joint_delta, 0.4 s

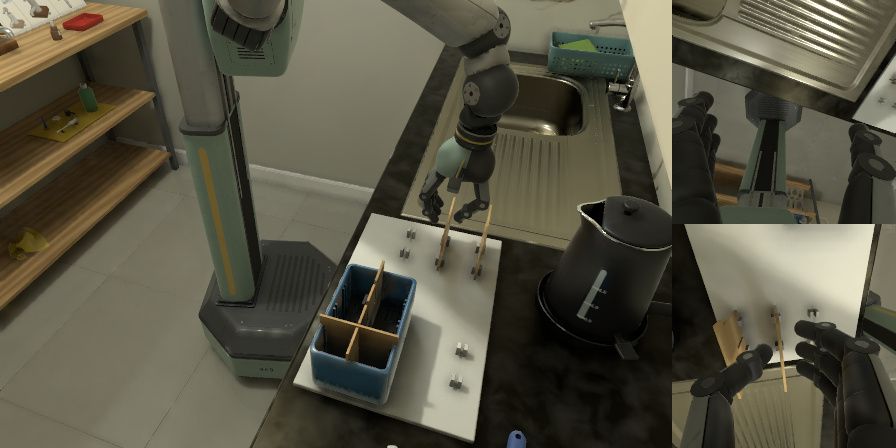R joints -29 134 3 101 -53 35 -40, 457 -488 150, -10 3 -99, -96 27 11, 22, tips 0 -20 145, 23 19 146, 0 19 147, -23 19 146. L joints 144 -3 -118 86 -63 56 -91, 482 -61 342, 0 0 -100, 0 -100 0, 126, tips 0 76 145, 23 -74 147, 0 -74 147, -23 -74 147. Torso joints 744. Base. Camera 311 -1156 693, -6 75 -66, 100 7 -1

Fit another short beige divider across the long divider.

R480482518499495480492501t500500500i500500500m500500500r500500500 L499502500502500499500500 B500500500
